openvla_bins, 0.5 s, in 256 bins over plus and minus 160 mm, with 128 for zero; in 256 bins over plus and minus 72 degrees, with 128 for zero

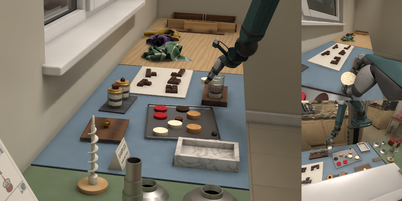R 218 -84 1891, -58 71 38, 22 -31 92, 26, tips 15 17 124, 16 73 125, 6 44 67. Camera 1439, 4 -94 -33

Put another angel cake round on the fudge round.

161 118 193 128 138 132 30 128 128 128 128 128 128 128 128 128
